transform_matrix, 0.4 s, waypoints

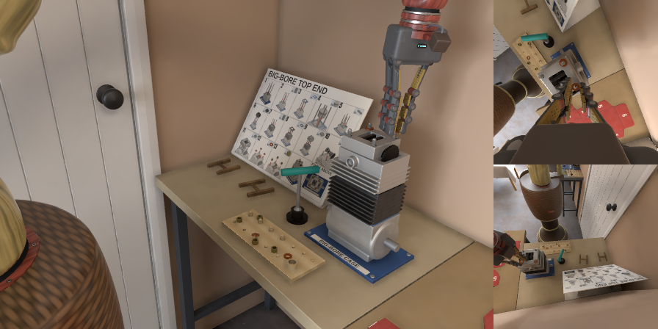R 706 -285 290, -4 5 -100, 71 -70 -6, 16. Base. Camera -58 -507 562, 71 54 -44, 61 -79 0
matrix: 0.702 0.711 -0.044 0.706 0.713 -0.700 0.045 -0.285 0.002 -0.063 -0.998 0.290; gripper: 0.016
base: 0.000 0.000 0.000

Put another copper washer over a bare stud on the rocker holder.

matrix: 0.702 0.710 -0.047 0.705 0.712 -0.701 0.047 -0.285 0.000 -0.066 -0.998 0.288; gripper: 0.031
